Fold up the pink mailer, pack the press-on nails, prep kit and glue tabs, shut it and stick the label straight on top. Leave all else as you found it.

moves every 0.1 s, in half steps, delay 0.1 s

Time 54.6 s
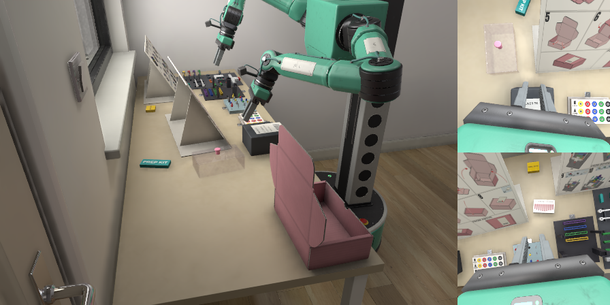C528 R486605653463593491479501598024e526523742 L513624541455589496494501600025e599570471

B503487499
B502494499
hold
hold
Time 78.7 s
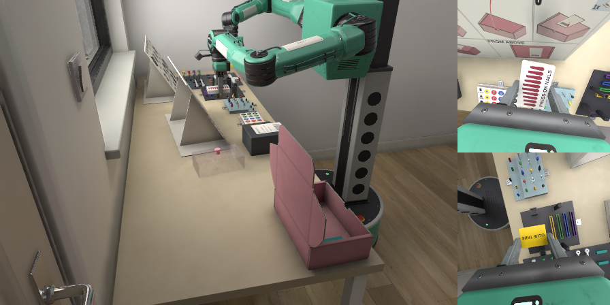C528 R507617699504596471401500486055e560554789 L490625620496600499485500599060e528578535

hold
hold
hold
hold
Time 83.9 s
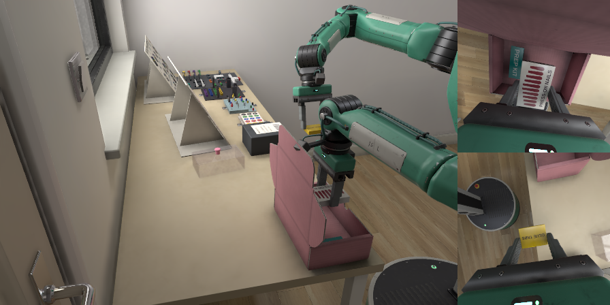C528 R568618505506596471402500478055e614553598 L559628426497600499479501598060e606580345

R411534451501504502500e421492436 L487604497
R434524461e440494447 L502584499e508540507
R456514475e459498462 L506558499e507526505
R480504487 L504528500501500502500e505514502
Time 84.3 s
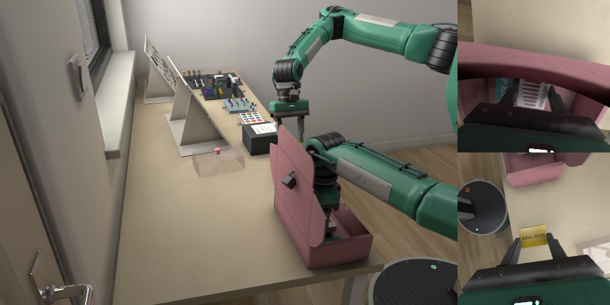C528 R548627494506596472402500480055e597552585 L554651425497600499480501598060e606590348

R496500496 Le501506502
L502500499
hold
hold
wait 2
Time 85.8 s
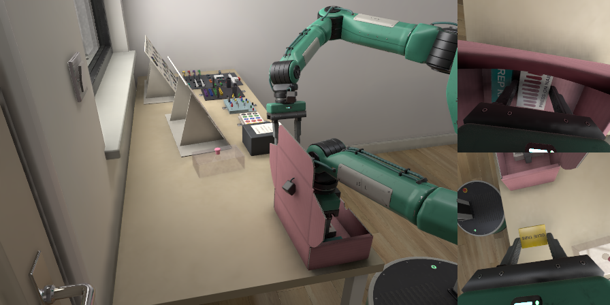C528 R546627493506596472402500480055e595552583 L554653426496600499480500598069e607592348

L502428499
L502396499
L502388499500502500500e488444495
L505404488501512502500e496448484
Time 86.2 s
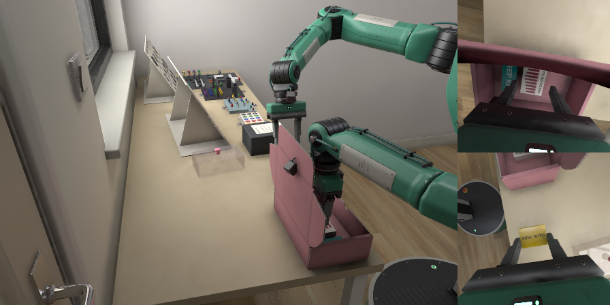C528 R546627493506596472402500480055e595552583 L554637426496600499481500598069e606586347

L513432471504526504500
R504500471 L519460453504534504497
R507502425 L524480441504536504500
R512506394e439496427 L526492436505536506500
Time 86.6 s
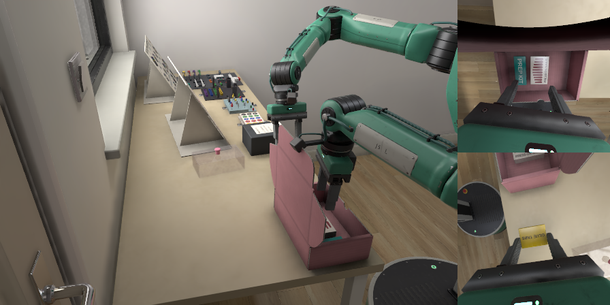C528 R547627489506596472402500480055e594551581 L557624419493600503501497600066e608578339

R513506386e439490419 L526498436505538506500
R512504389498500501500e443492412 L527498437504538507497
R512504389e447498412 L528496439504538507500
R512506389e451504410 L525492438503536505497
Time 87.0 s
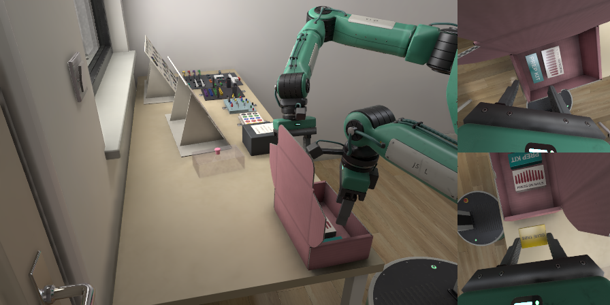C528 R549629467506596472402500480055e581550565 L561624406490599508526495596063e619578325

R512508389e455506404 L520486437504536504500
R511528410e463514413 L513478437505538506497
R508562445e475534441 L508470440505538506500
R504584476e484546463 L502462445504536507497
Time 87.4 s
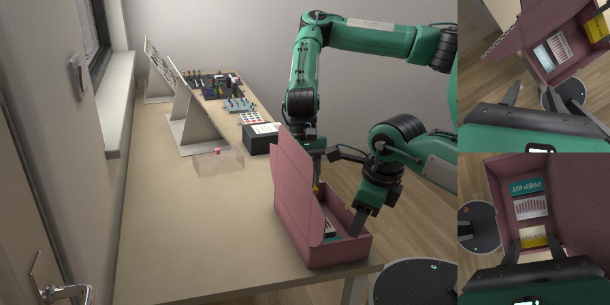C528 R551634443506596472402500480055e572550545 L566620391488598516556494583057e631576313

R500586496e489548474 L496454451504536507500
R502570504 L495452453503538505497
R502538504 L493450454504538507500
R504514503 L492450453504536507497
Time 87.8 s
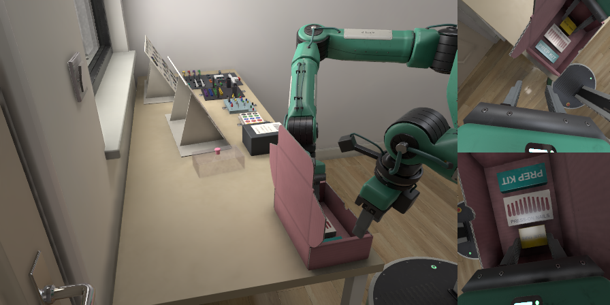C528 R551650441506596472402500480055e569560539 L565612381488597521575494566051e639573307

L492450453504536507500
R501502502 L492452453505538506497
R501502502 L492452453504538504500
L492450453503536505497
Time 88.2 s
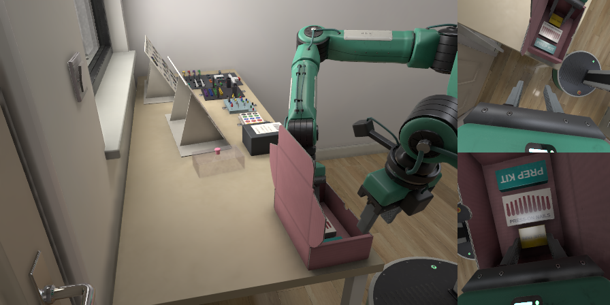C528 R551652441506596471402500480055e569561539 L563600368491595529592497539045e644570304

L491446451504532507500
L495454458503522505497
L497472472e500486500
L498486487498502501497e496490502
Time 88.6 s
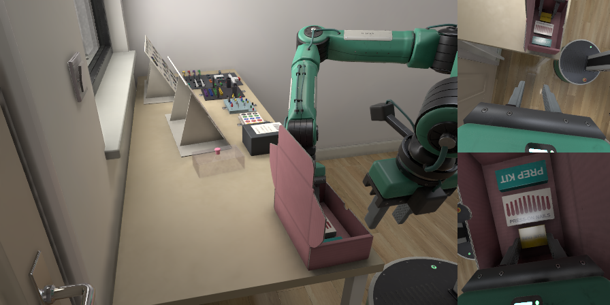C528 R551652441506596471402500481055e569561539 L561590359493594532598500520039e645567303

Le495496503
hold
hold
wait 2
L502498504
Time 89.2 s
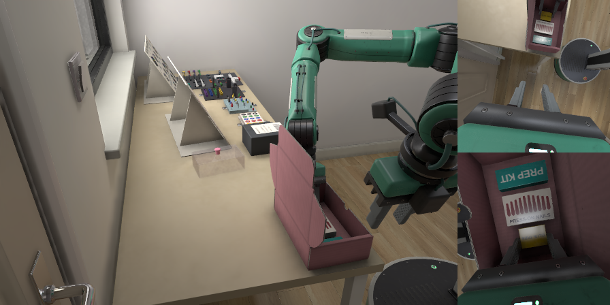C528 R551652441506596471402500480055e569561539 L561589357493595532598500519036e645565303

L501498506
hold
hold
hold
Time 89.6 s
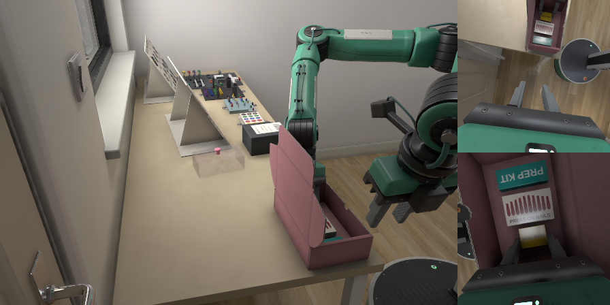C528 R551652441506596471402500480055e569561539 L560589358493595532598500520036e645565303

R501498502
hold
hold
hold
R503498501500500500509
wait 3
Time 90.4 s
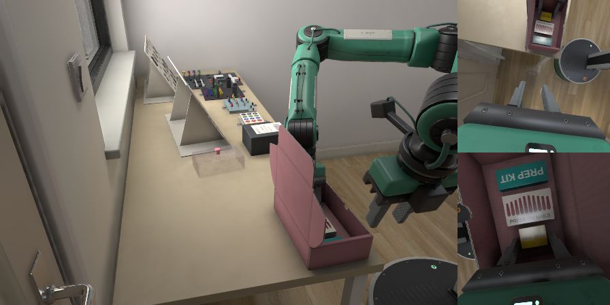C528 R551652441506596471402500480064e569561539 L560589358493595532598500520036e645565303

R501482502 L496494518
R501438502 L477484556
R500406509e508454521 L459476588
R501404524e512452530 L452474602
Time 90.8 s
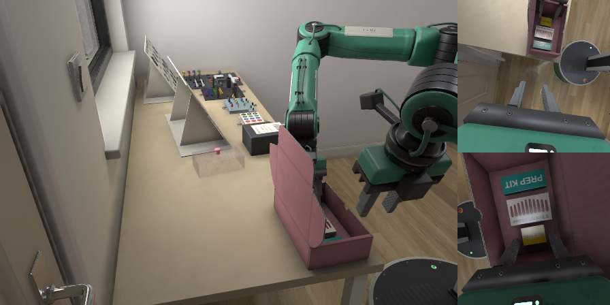C528 R551646441506596472402500481064e570558540 L558588363493595532598500520036e641565305

R502426548e520466548 L452474602
R500458580497500499500e530486574 L454474601
R498486604497500499497e540500589 L455476598
R500498612497500499500e546510593 L458482599
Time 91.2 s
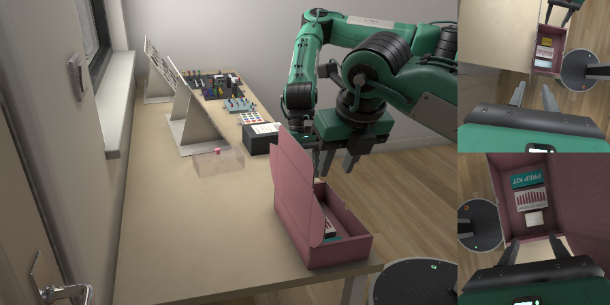C528 R551631454506595470402500481063e574550552 L546582387494595532598500519036e624561318

R499498610497500499497e551512589 L465492582
R496494609e554510582 L483500546
R488478589500500500497e546502562 L498506514
R469446540e516490519 L502504499
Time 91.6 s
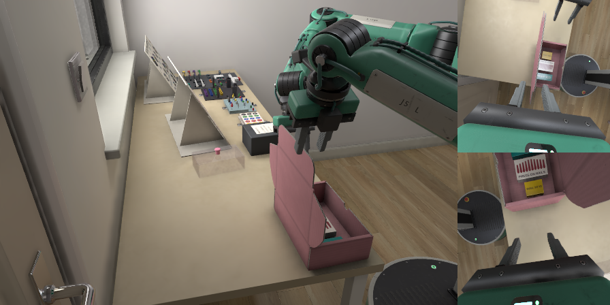C528 R549630478506595468402500481055e586551573 L540581402494595531598500519036e613559330

R453424492500500500497e488474481 L503500496
R448418459
R451418442502500499497
R454416438
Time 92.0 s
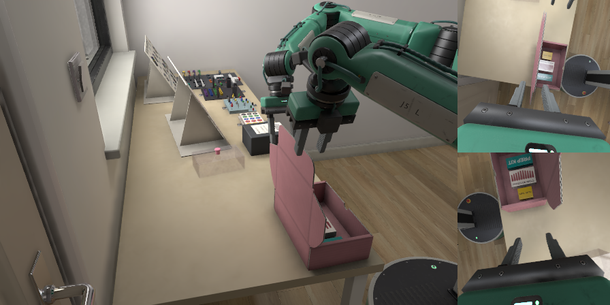C528 R539614476506595468402500480049e587547572 L539582402494595532598500520036e613560330

R456426439500500500497
R465446439e467476434
R476468447500500500497e474482444
R490486471
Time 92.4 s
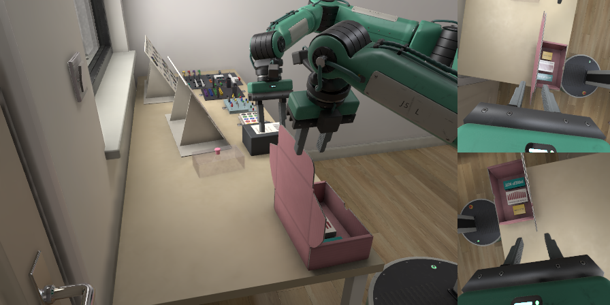C528 R530600462507595468402500480043e579541559 L540581402493595532598500519036e613559330

R499496494498500501497
hold
R503498501501500502497
hold
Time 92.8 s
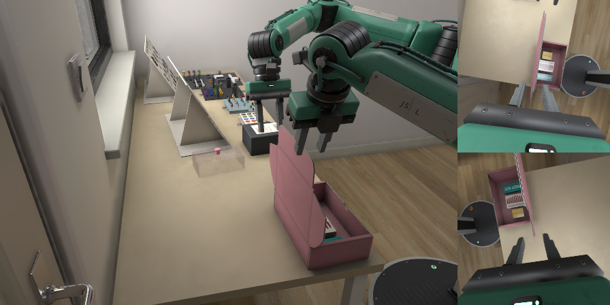C528 R529599461507594468402500480037e578540555 L540582402493595532598500519036e613560330

R502498499500500500500
hold
hold
hold
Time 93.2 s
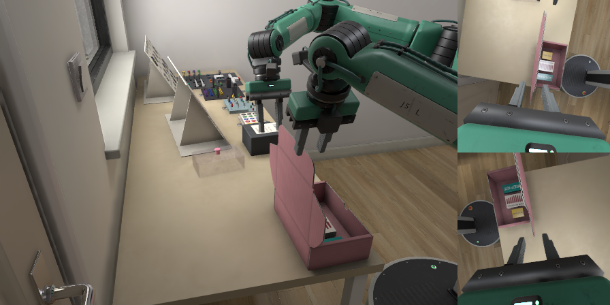C528 R529599460507595468402500480037e578540555 L540582402493595532598500520036e613560330

R504498498500500500497 L504498498
R504498498500500500497
hold
hold
hold
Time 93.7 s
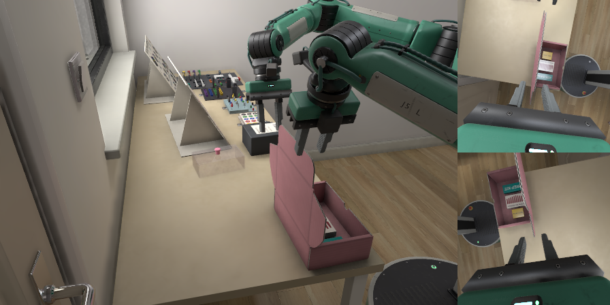C528 R529599460507595468402500480034e578540555 L540582402493595532598500520036e613560330

hold
R504522489500498500500 L506522504502498499500
R506544477500496500500 L509546509501496497500
R507554474 L504554512
R506548481e487516478 L501546515
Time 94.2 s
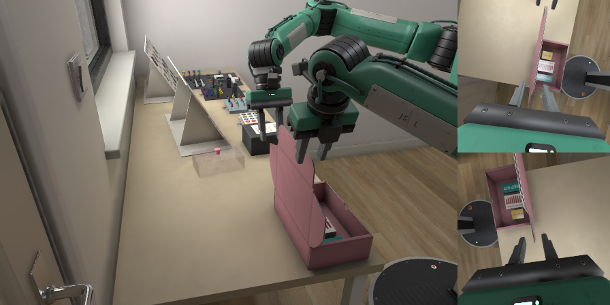C528 R530606457507595468402500478034e576542553 L540588403494595532598499521036e614563329

R504528491500500500500e493508486 L501526511
L504508504
R504498500 L504498500e500494500
R504498500500500500492 L502496499500500500489e502496499
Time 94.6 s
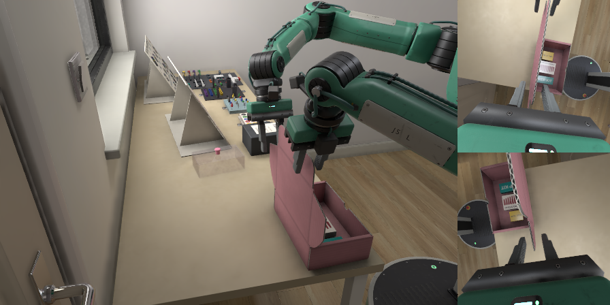C528 R530611455508595468402501478034e575544551 L540594405494595532598499521036e613566330

Le499502503
hold
R500498500
hold
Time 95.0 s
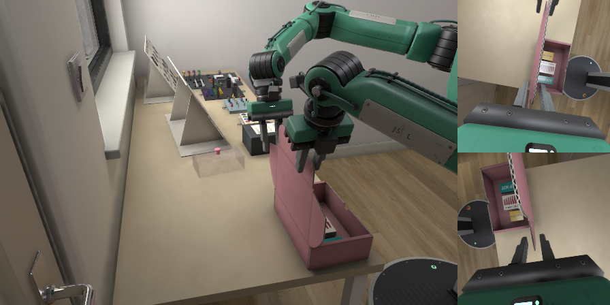C528 R530611455508595468402501478026e575544551 L540593405494595532598499521025e613565330

R502498499500500500474 L503498501501500502476
hold
hold
hold
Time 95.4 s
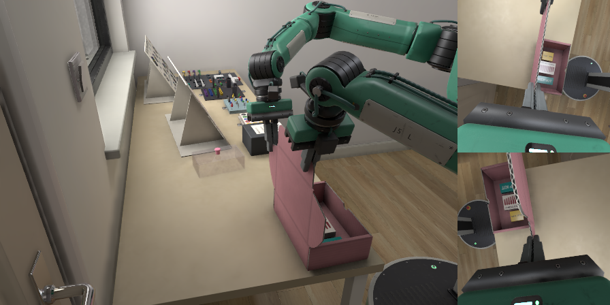C528 R530611455508595468402501478002e575544551 L540593405494594532598499521002e614566330

R503498501 L504498500497500508500
L510500502494500523500
L513500500493500535500
L513500500492500538500
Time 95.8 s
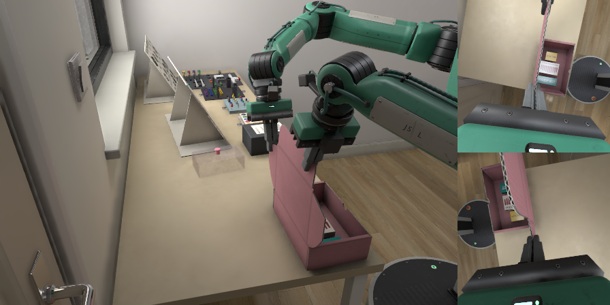C528 R530611455508595468402501478002e575544551 L541593405482594530597512521002e615566327

L512502501492500538500
L513502503492500538500
R503498501 L513504503492500538500e525502474
L512504501492502538500e524504477
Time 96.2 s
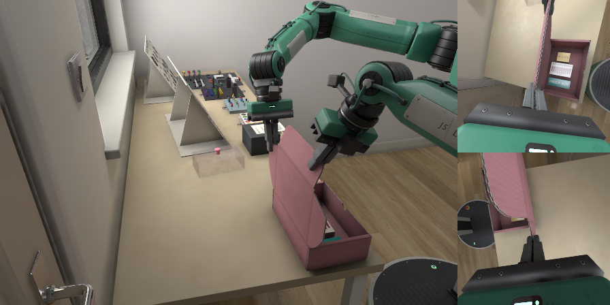C528 R530611455507595468402500478002e575544551 L543594406456587524590540521002e622567321

L510506502492502538500e521518483
L509506500492500538500
L510508502492500538500
L510508502492500538500
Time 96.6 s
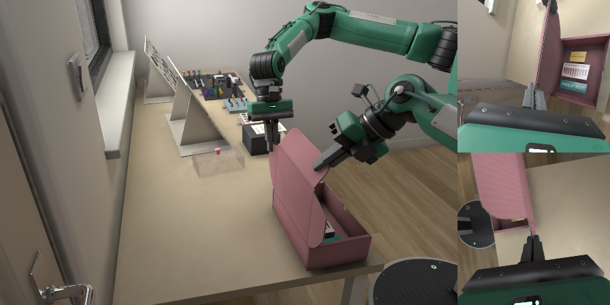C528 R530611455507595468402500478002e575544551 L545595406436574519577562517002e627570316

L509508500491502536500
L507510501491502536500
L507510501492500538500
L507510501492500538500
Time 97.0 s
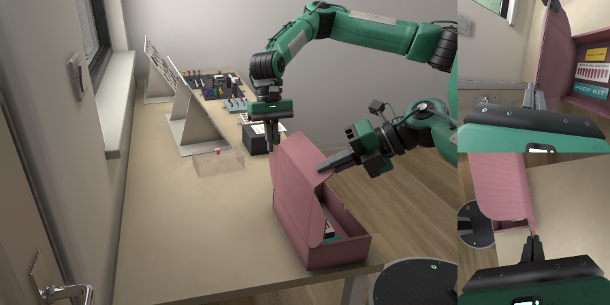C528 R530611455507595468402500478002e575544551 L547597406415551514553584512002e630577314

L505510502493502535500
L504510500493502535500
L504510500491500536500e518544500
L504512500491500536500e517544503
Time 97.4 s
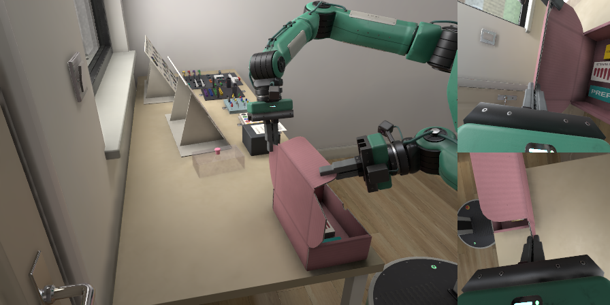C528 R530611455507595469402500478002e575544551 L548599407404526512527596506002e634587314

L503510501493500535500e518544504
L503510501493500530500
L502508499495500525500
L502508499496502520500
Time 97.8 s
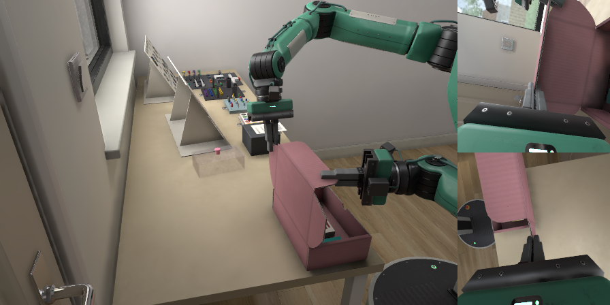C528 R530611455507595469402500478002e575544551 L548601407401502511502600501002e638596315

L502502499499502503500
L502496499504500480500
L500492500508500467519
L500492500509500464500
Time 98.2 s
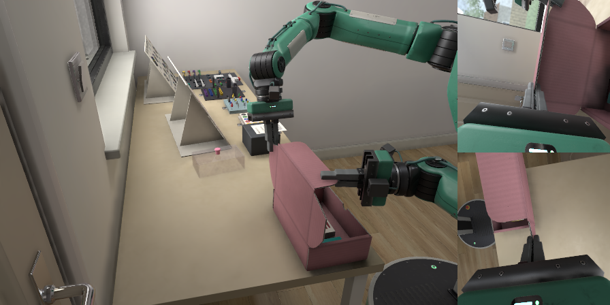C528 R530611455507595469402500478002e575544551 L548601407401506511506600501006e639597315

L500488500509500464511
L500488500506500463500e478446496
L497486499506500463500e477444498
L497488499508500462500e481448498
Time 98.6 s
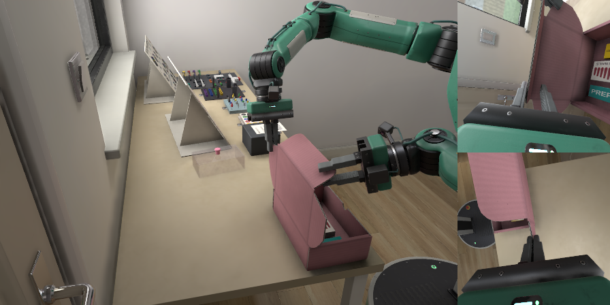C528 R530611455508595469402501478002e575544551 L547599406406533512533594507028e635587314

L497490499508500462500
L497490499508500462500
L503490483508500467500
L511494454506500477500
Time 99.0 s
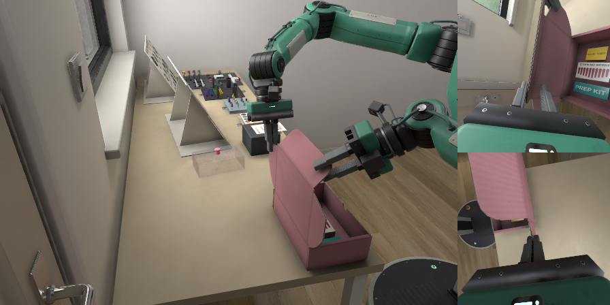C528 R530611455508595469402501478002e575544551 L546597406419556515558580513028e631577314

L515498441505500479500
L517504449506500472500
L515504463507500465500
L516504470508500462500
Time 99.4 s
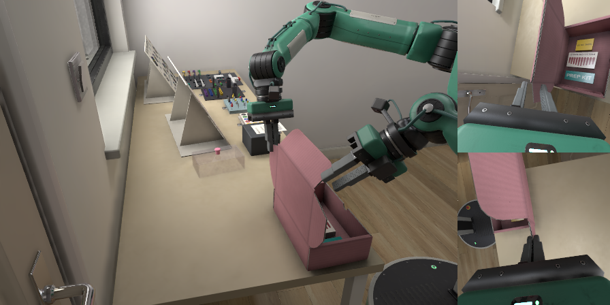C528 R530611455508595469402501478002e575544551 L549597395432571518573566517028e637572308

L514504471508500462500
L509504469508500462500
L501506470508500462500
L493508477508500462500
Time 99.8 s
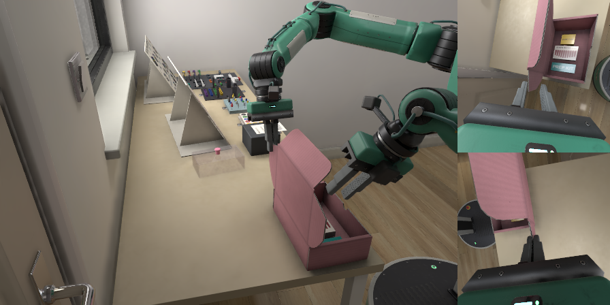C528 R530611455508595469402501478002e575544551 L551598388454586523589542520028e639568307

L485508483508500462500
L481506485506500463500
L481508489507500465500e456490533
L482510491506500468500e457496535
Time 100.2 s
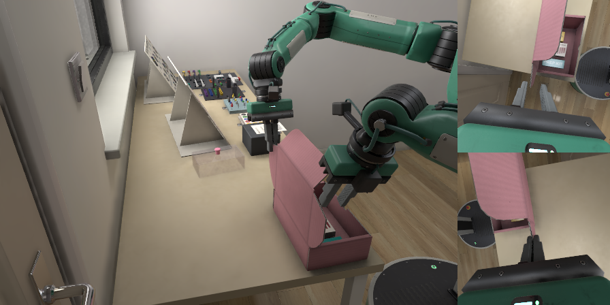C528 R530611455508595469402501478002e575544551 L547600384480594529597514521028e632567311

L487518497504500476500e469504527
L495532507e479516520
L500540513499500498497e488522513
L501542515e495518507
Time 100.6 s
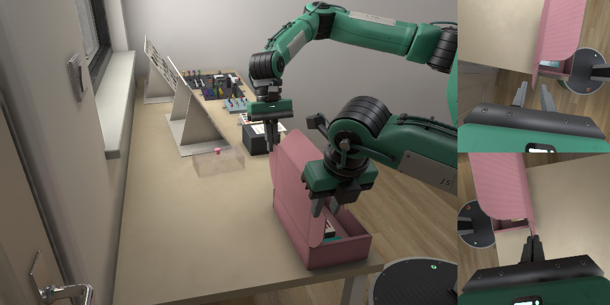C528 R530611455508595469402501478002e575544551 L545606384494595532598499521026e626568316

L501534511e495518507
L501514506
hold
hold
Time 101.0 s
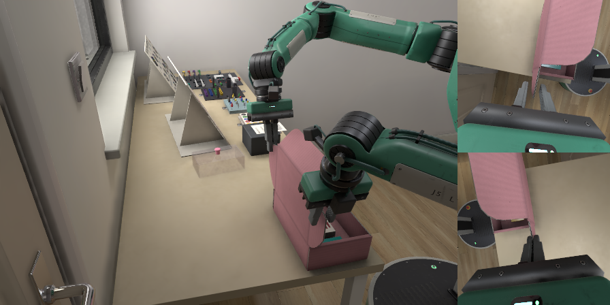C528 R530611455508595469402501478002e575544551 L544612386494595532598499521025e626571317

L502496499500500500497
hold
L503498501501500502476
hold
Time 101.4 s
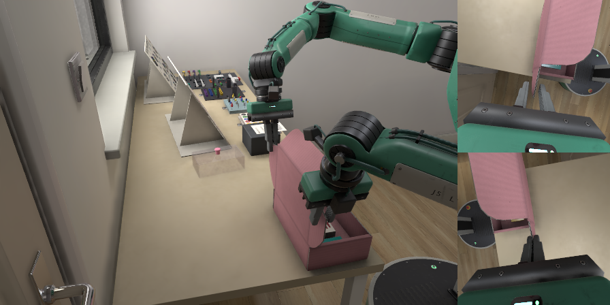C528 R530611455508595469402501478002e575544551 L544612386494595532598499521012e625570317

hold
hold
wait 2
R507498501500516500500 L506498504499484498500
R512498501498532501500 L512498505499466498500
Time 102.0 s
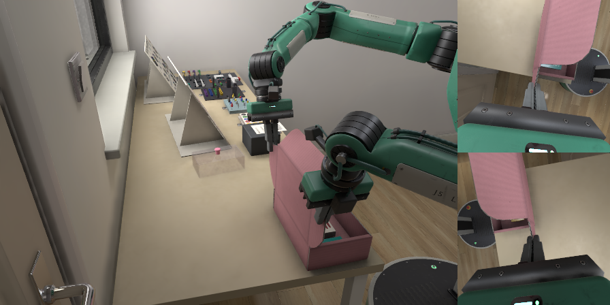C528 R530611455508595469402501480002e575544551 L544612386493595532597500523002e626571317

R516498501499538503500 L516498505500462500500
R515496499500538500500 L514498506500462500500
R514496497500538500500 L513498507499462498500
R514498497498538501500e504478500 L513498507499462498500e502492495
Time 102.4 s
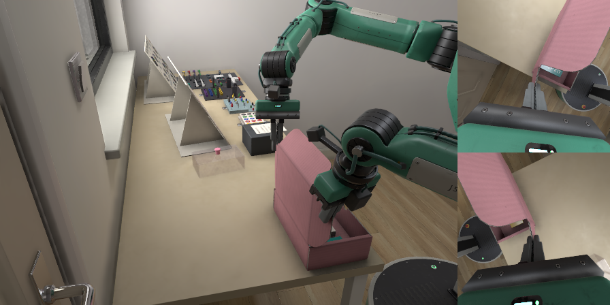C528 R533611455498595468400501508002e577541554 L547612387484594529587500550002e629571314

R515496495498538501500 L513498509499460498500e503490496
R515496495500538500500 L512498510499460498500
R513496494501538502500 L510500511499462498500
R513496494499538503500 L510498511499462498500
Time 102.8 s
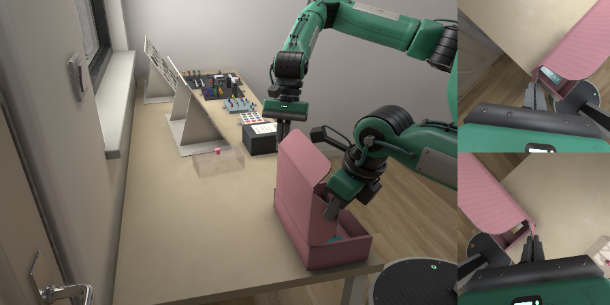C528 R536611455489595470407501537002e578536554 L549612389476595522568500573002e630569313

R513498494498538501500 L511498513499462498500
R512496492500538500500 L509498513499462498500
R511496490500538500500e496476475 L508500512499462498500
R513498489499538503500e497474472 L508500512500464500500
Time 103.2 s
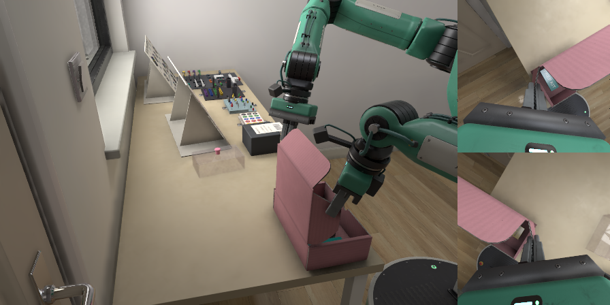C528 R538611453481595475422501563002e578532552 L551611391471595514544500590002e629569314

R515498490498536505500 L511500513500464504500
R518500491496536511500 L514502515499464507500
R519500493496536513500 L515502517498464510500e487498511
R521502492494534514500 L515504517499464512500
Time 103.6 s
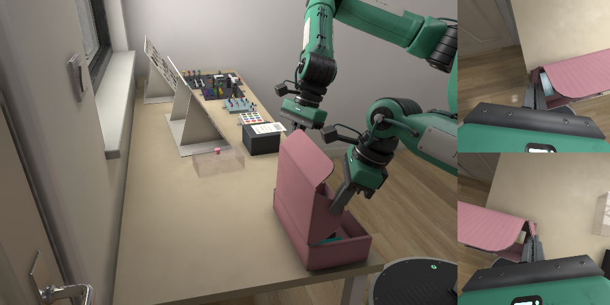C528 R541612452470593481443498582002e578527547 L553612394464593505517501599002e627569315

R520502490493534513500 L514504515500466513500
R518504491493534513500 L514506515502466513500
R517504489493534513500e490496467 L512506514502466513500
R518506491491534513500e489498465 L512508514503468514500
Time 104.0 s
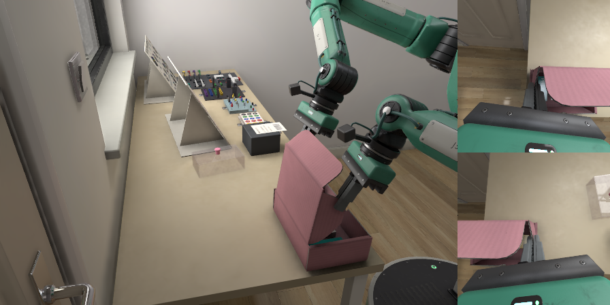C528 R545613450457589486467498594002e577525542 L556613397454589494490501599002e625570318

R520510495490524521500e490504471 L516512514499476521500
R524514499491514527500 L521516512497486526500
R528518502491506531500 L527518509495494531500
R529522504492502538500 L528522506493498535500
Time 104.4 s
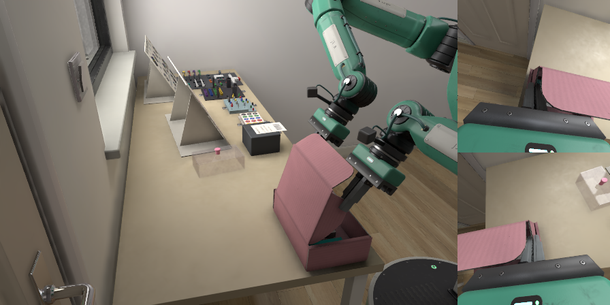C528 R549616449441580489483501599002e576525537 L559616399441580485474498596002e623573320

R527526505492500538500 L526526507492500538500e505530502
R525528505494500537500e475564472 L525526505491500536500
R522524504494500532500e476578483 L521524505492502533500
R517522503495500527500e479580495 L516520505493502526514
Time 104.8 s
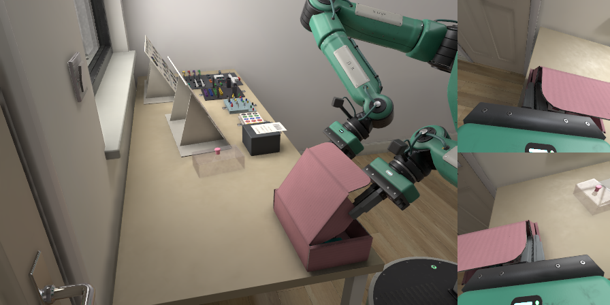C528 R554621450421560484483503598002e571535532 L564622400422560481474497596002e624580320

R510512502498500514500e490552498 L509510504496500515500
Re497518499 L504502504
R503500501501500502500 L503498501
L507498501500502500500
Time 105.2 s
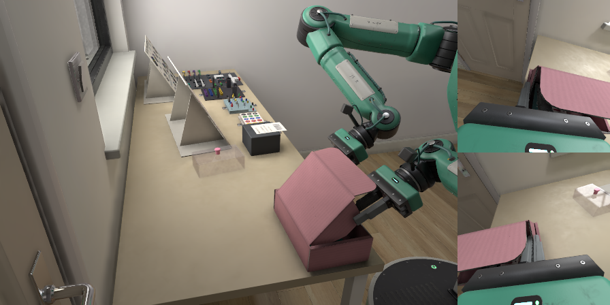C528 R556623451416552483482503598002e569546531 L566624401417552480474496597016e625584321

L534492505498506496500
L559486506497514490500
L555492488496522484500
L533502463496528479505e569456432
